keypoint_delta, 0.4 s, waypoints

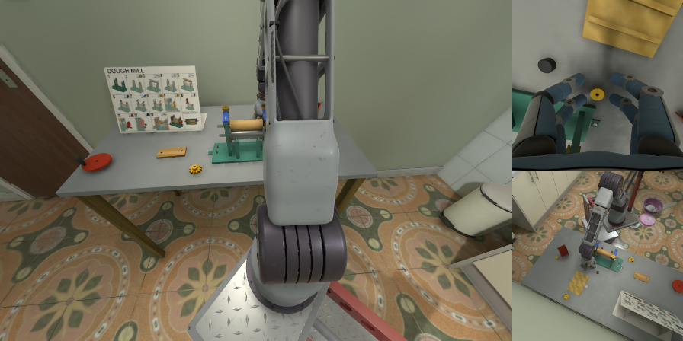R 41 448 677, 0 100 0, 93 0 36, 35, tips 18 -26 147, 18 26 147, -18 26 147, -18 -26 147. Base. Head -51 47. Camera 480, 0 73 68, 100 0 0

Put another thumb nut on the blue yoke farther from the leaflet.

R499516500515501505486501496t500508500i500492500m500492500r500508500 B500500500 E501500
